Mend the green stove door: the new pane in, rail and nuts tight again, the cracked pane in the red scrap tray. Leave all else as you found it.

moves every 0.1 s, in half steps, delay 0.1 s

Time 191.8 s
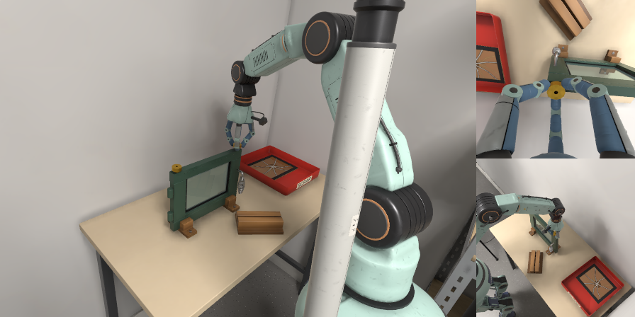C528 R512610486500600500404500471023t500481646i518509646m483510646e553512419

R498498501500618500500
R499498503500618500500
R499498503502616499500
R499498503502618499500
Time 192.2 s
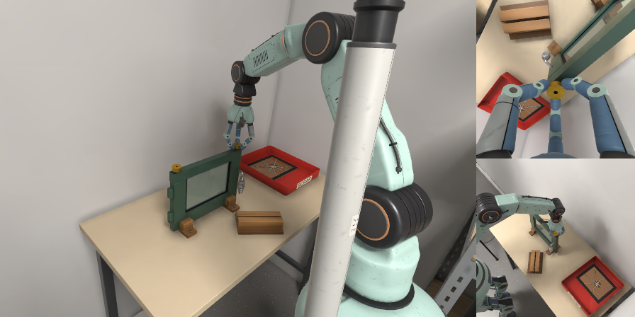C528 R512610486500600500418500557023t500481646i518509646m483510646e553512419

R499498503500618500500
R499498503500618500500
R499498503500618500500i486497494m512492494
R501498502500616500500
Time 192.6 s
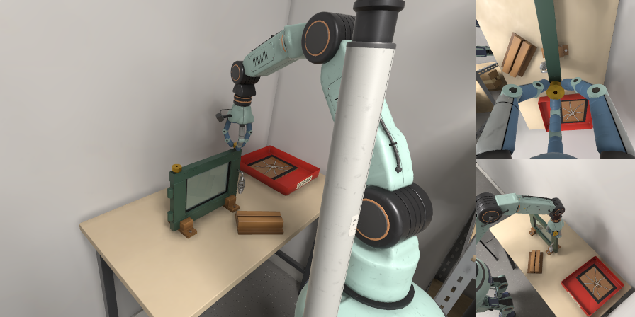C528 R512610486500600500493500600023t500480646i518509646m482509646e553512419

R501498502500616500500
R501498502502618499500
R501498502502618499500
R501498502500618500500
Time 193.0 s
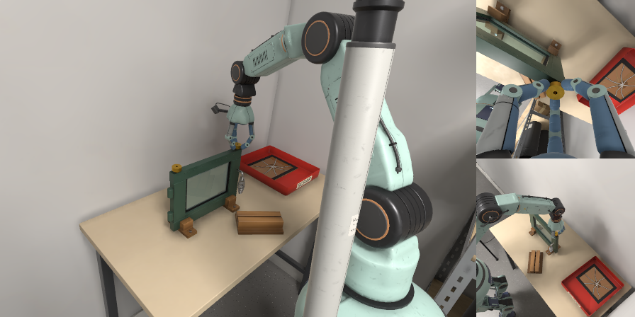C528 R511610486500600500573500568023t500481646i517509646m482509646e553512419

R501498502500618500500
R500498500500618500500
R500498500500618500500t500508497i491497496m511495495
R500498500499618498500t500502499i497499499m504498499
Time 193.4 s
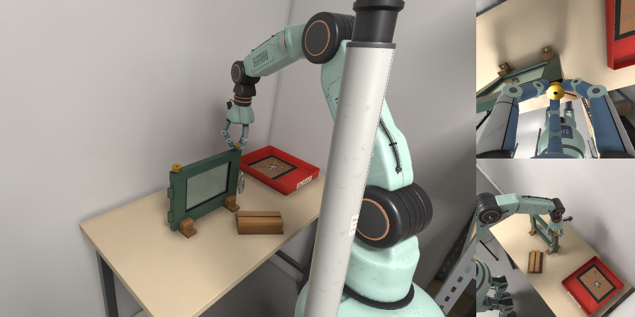C528 R512610486500600500599500485023t500481646i517510646m482509646e553512419

R500498500499602498500t500499500i501500500m499500500
R500498500502518499500t500496500i502501500m497501500
R500500500502430499500t500495500i504502499m495501499
R500500500500390500500t500493500i505504500m495503499
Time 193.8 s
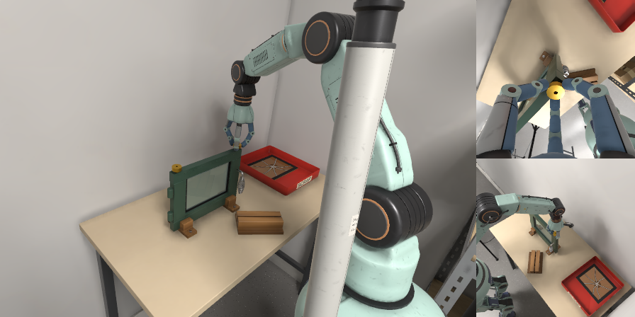C528 R512610486500600500587500450028t500478646i519510646m479510647e553512419

R500500500498384501500m497503500
R500500500498384501500i503502501
R500500500501382502500
R500500500501380502500m500501500
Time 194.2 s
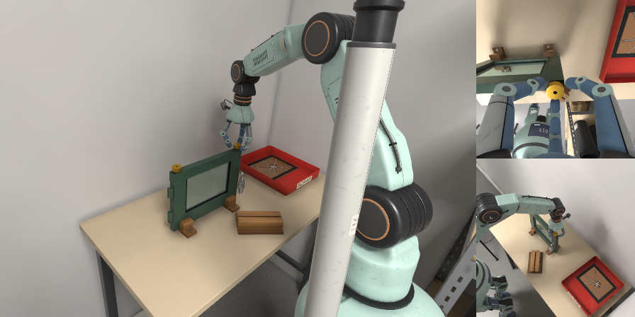C528 R512610486500600500594500535039t500472646i523514646m476513646e552512419

R500500500500382500500
R500502500500382500500t500500501
R500500500500384500500
R500500500500382500500
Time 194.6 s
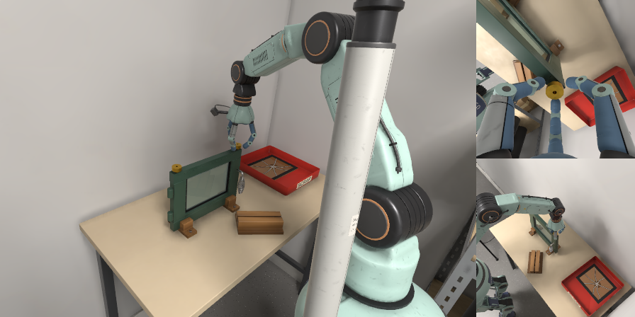C528 R512610486500600500531500595039t500472647i524514647m476514646e553512419

R500500500498382501500t500501500i499500500
R500500500498382501500t500504499i495497499m505497499
R500500500500382500500t500502500i498499500m502499500
R500500500500382500500t500505498i495497498m505497498
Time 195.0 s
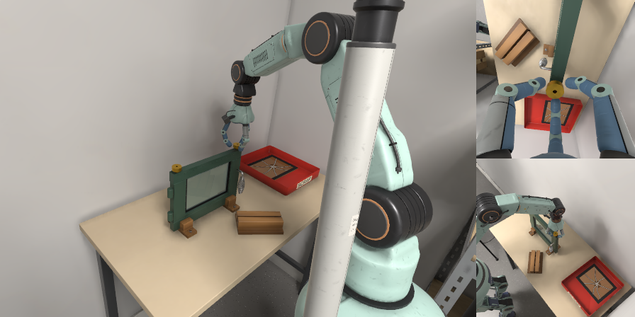C528 R512610486500600500445500584035t500474646i522513646m478513646e553512419

R500500500500382500500t500500501i501500500m499500500
R500500500501382502500t500499501m499501501
R500500500501384502500t500498501
R500500500500384500500
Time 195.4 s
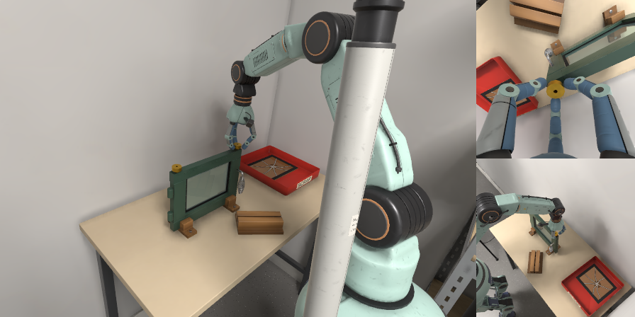C528 R512610486500600500400500509034t500475647i521512646m478512646e553512419

R500500500500382500500
R500500500500382500500
R500500500500382500500
R500500500500382500500
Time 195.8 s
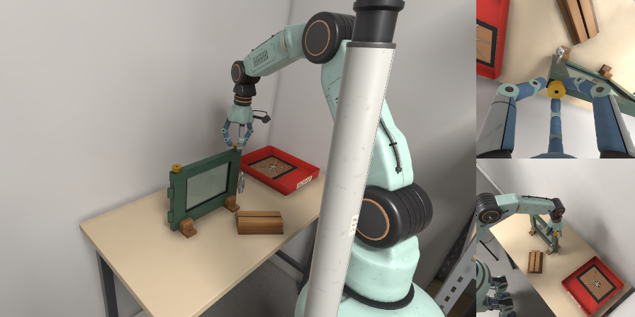C528 R512610486500600500431500428035t500474647i522512646m478513647e553512419

R500500500500382500500t500506500i497498501m504497500
R500500500500382500500
R500500500500390500500t500506500i496498500m505497500
R500500500501432502500t500504500i495497500m505497500
